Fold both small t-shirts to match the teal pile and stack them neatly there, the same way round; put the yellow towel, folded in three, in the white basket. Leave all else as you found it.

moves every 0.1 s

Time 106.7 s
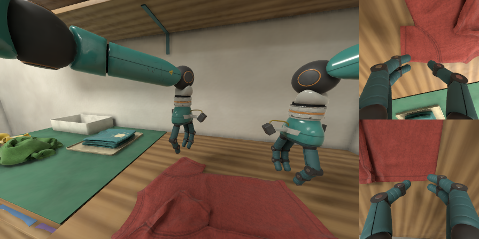C514 R574552317500600500512500599034t500474645i512525647m488525647e601470250 L504550347500600500439500421034t500526646i512475647m488475646e442480302 E518514

B539505491
B524503494
hold
hold
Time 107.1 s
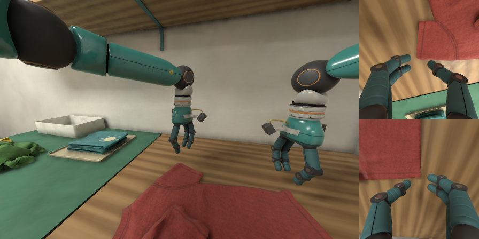C515 R574552317500600500512500599034t500474645i512525647m488525647e601470252 L504550347500600500439500421034t500526646i512475647m488475646e443479305 E517514

hold
hold
hold
hold
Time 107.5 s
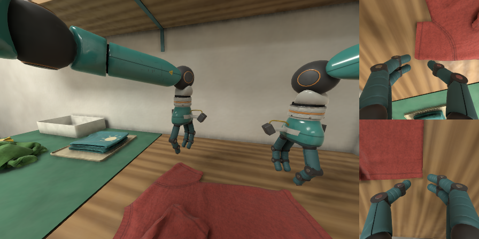C514 R574552317500600500512500599034t500474645i512525647m488525647e601470252 L504550347500600500439500421034t500526646i512475647m488475646e443480305 E518514

hold
hold
hold
hold
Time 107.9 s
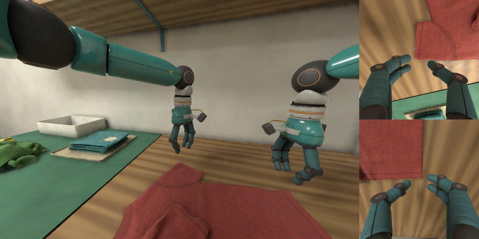C514 R574552317500600500512500599034t500474645i512525647m488525647e601470252 L504550347500600500439500421034t500526646i512475647m488475646e443480305 E518514

R500502500 L500502501
R500503499 L499505501
R500506498500501500500 L499509501500501500500
R499508497 L499511501
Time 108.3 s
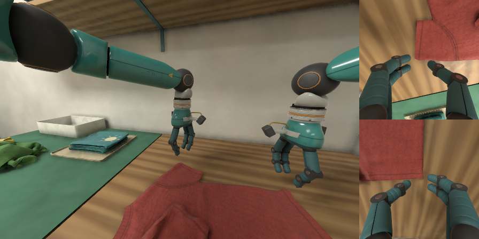C514 R574554317500600500513500599034t500474645i512525647m488525647e602470252 L503553348500600500439500421034t500526646i512475647m488475646e443481305 E518514

R499511497500501500500 L499513501500501500500
R499513498 L498515502500501500500
R499514498500501500500 L498517502500501500500
R500514498500501500500 L499517501500501500500
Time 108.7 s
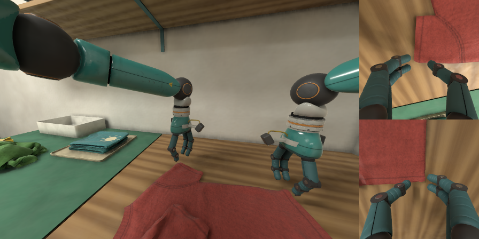C514 R573559316500600500514500599034t500474645i512525647m488525647e602473252 L503559348500600500437500422034t500526646i512475647m488475646e444484304 E518514

R500515499500501500500 L500516501
R500515500 L500516500500501500500
R500513500 L500515500
R500512500 L500512500
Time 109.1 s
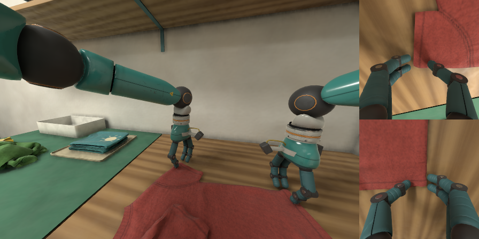C514 R573565315500600500514500599034t500474645i512525647m488525647e601477253 L503566348500600500437500423034t500526646i512475647m488475646e445488304 E518514

R500510500 L500509500
R500507500 L500507500
L500504500
hold
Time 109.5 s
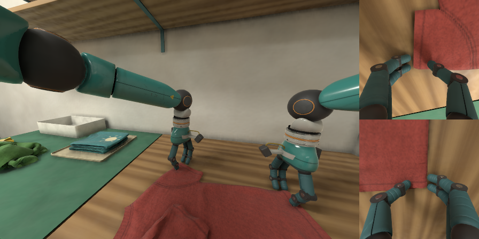C514 R574567316500600500514500599034t500474645i512525647m488525647e600479253 L503567349500600500437500423034t500526645i512475647m488475646e446490304 E518514

R500505500
Rt500499501
Rt500503501i500496500m500496500 Lt500496500i500504500m500504500
Ri500495500m500495500 Li500505500
Rt500504501m500495500 Lt500496500m500504500
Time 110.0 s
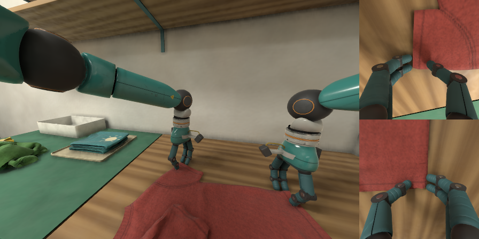C514 R574567316500600499514501599029t500476645i512522647m488522647e600479253 L503567348500600499437499423029t500524645i512478647m488478646e447490304 E518514

Rt500499500i500495500m500495500 Lt500496500i500505500m500504500
Ri500495500m500495500 Lt500496500i500505500m500504500
Ri500495500m500495500 Li500505500m500504500
Ri500495500m500495500 Lt500496500i500505500m500504500
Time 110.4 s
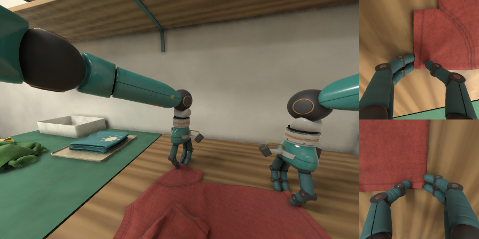C514 R574567316500600499514501599025t500474645i512517647m488516647e600479253 L503567348500600499437499423021t500521645i512483647m488482646e446489304 E518514

Rt500499501i500495500m500495500 Li500505500m500504500
Ri500495500m500495500 Lt500496500i500505500m500504500
Ri500495500m500495500 Li500505500m500505500
Ri500495500m500495500 Lt500496501i500505500m500505500
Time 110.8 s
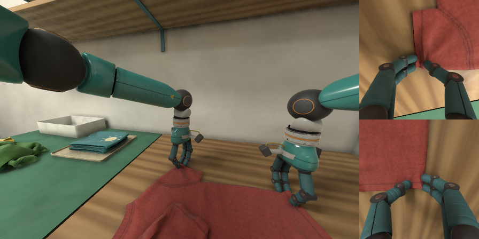C514 R574567316500600499514500599020t500475645i512512647m488511647e600479253 L503567348500600499437500423013t500517645i512488647m488487647e446489304 E518514

Ri500495500m500495500 Li500505500m500505500
Ri500495500m500495500 Lt500496501i500505500m500505500
Ri500495500m500495500 Lt500502500i500506500m500505500
Ri500495500m500494500 Li500506500m500505500
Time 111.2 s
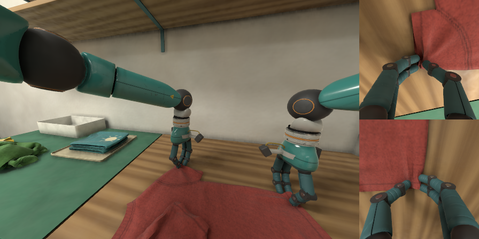C514 R574567316500600500514500599015t500474645i512506647m488506647e600479253 L503567348500600500437500423006t500516645i512494647m488492647e446489304 E518514

Ri500495500m500494500 Li500506500m500505500
Ri500494500 Li500505500m500505500
Rt500506499i500496498m500496498 Lm500505500
Rt500517495i500489494m500489494 Lt500496499i500504498m500504498
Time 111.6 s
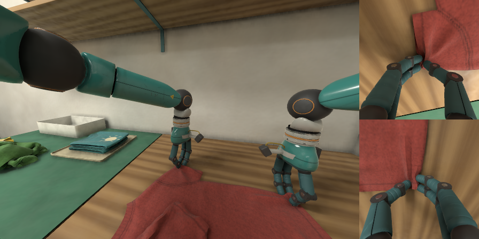C514 R573567316500600499514501599007t500476645i512501646m488500646e600479253 L503567349500600500437500423002t500517645i512499647m488497647e446489304 E518514

Rt500527489i500483489m500482489 Lt500486495i500512494m500511495
Rt500525489i500483490m500483490 Lt500476489i500518489m500517490
Rm500484491 Lt500476488i500519489m500517490
hold
Rt500520491
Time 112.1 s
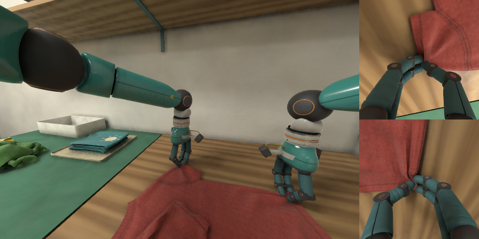C514 R573567316500600500514500599000t500483643i512497644m488496644e600479253 L503567348500600500437500423000t500512644i512501646m488501645e446489304 E518514

hold
Lt500477488
hold
hold
Li500520488
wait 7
R500502500 L499500499
R500501500 L499496498500499500500
R500499499 L498491497500498500500
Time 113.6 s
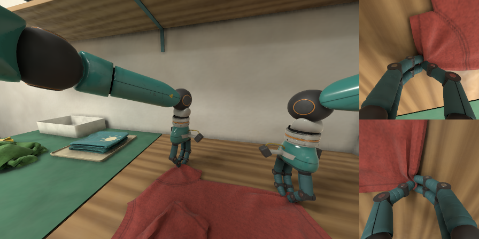C514 R573567315500600500514500599000t500483643i512497644m488496644e600478253 L502566348500600500437500422000t500512644i512500646m488501645e445489304 E518514

R500497499 L497487496500497500500
R500495498 L496485494500497500500
R500494497i500485491 L497483492500497500500
R500495497 L497483490500496500500
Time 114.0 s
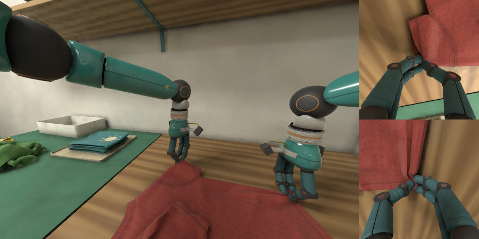C514 R573565314500600500514500599000t500483643i512497644m488496644e602477252 L501559345500600500441501419000t500512644i512500646m488501645e440485305 E518514

R500497497501501500500t500521490e503493498 L496485489500494500500
R499498496502500500500 L496486488499494500500
R499497496503500500500 L497487486499493500500
R500497496 L496487485500493500500
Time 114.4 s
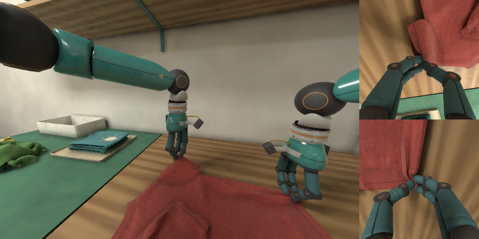C514 R573563313501600504515496599000t500483643i512497644m488496644e603474251 L500553339500600500449500414000t500512644i512500646m488501645e435481305 E518514

R500498496502500500500 L495488484500493500500
R499499495503500500500 L496488484499493500500
R499498495503500499500 L496488484499493500500
R499498495503500499500 L496488484500492501500
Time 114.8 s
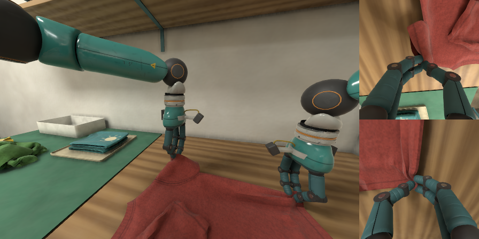C514 R573562311502600508515492599000t500483643i512497644m488496644e606472249 L497547333500600500458500409000t500512644i512500646m488501645e429477305 E518514

R499498495504500500500i500484491m500484490 L495489484500492501500
R500498494504500500500 L495489484499492500500
R499497494504500500500 L496489484499491500500
R499497495504500499500 L497491485500492500500
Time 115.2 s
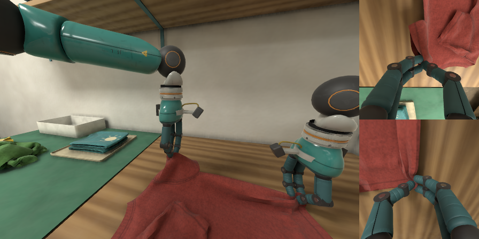C514 R572561309502599514515486598000t500483643i512497644m488496644e609470246 L496542326500600500470500404000t500512644i512500646m488501645e425474304 E518514

R499498495503500499500 L497493487500494500500
R499499496502500500500 L497495491499495500500
R500499498 L498496494499497500500m500516490
R500500499501500500500 L499499496
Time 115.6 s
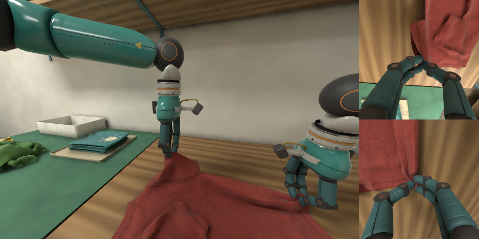C514 R572560308502599517515483597000t500483643i512497644m488496644e610469244 L495540322500600500476500403000t500512644i512500646m488501645e422472304 E518514

L500500498500499500500
hold
hold
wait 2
R500500499 L499502498500499500500
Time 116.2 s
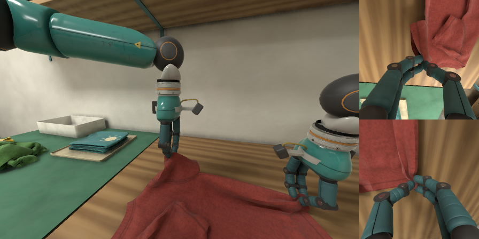C514 R572560308502598517515483597000t500483643i512497644m488496644e610469244 L495540322500600500477500403000t500512644i512501646m488501645e422472304 E518514

R500501498501500500500 L499503496500498500500
R499501497502500500500 L498505493500496500500
R499501496503500499500 L497506491500495500500
R500501496504500499500 L497508488500493500500
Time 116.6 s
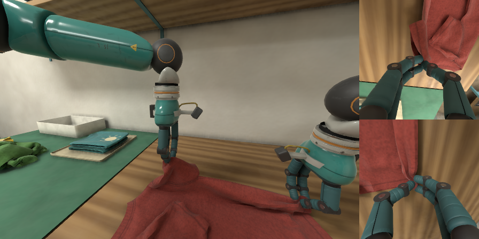C514 R572560306503598521514479597000t500483643i512497644m488496644e611469243 L494542319500600500483500401000t500512644i512501646m488501645e421473303 E518514

R500501496504500500500 L497508487500492500500
R499502495504500500500 L497509487500492500500
R499502495504500499500 L497510487500492500500
R499502495505500499500 L497511486500492500500
